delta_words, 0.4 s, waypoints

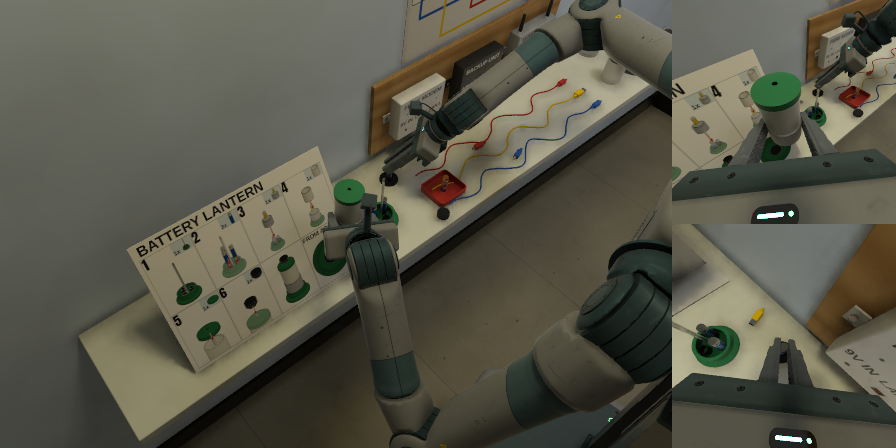R 129 1071 1002, -56 82 14, 24 -1 97, 13. L 22 933 732, -13 57 81, 99 0 16, 59. Base. Camera 1123, 0 79 61, 100 0 0

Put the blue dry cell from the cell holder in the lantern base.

R up 59 near 21 tipaway 0 close 6 L right 1 tipaway 0 close 10 B500500500
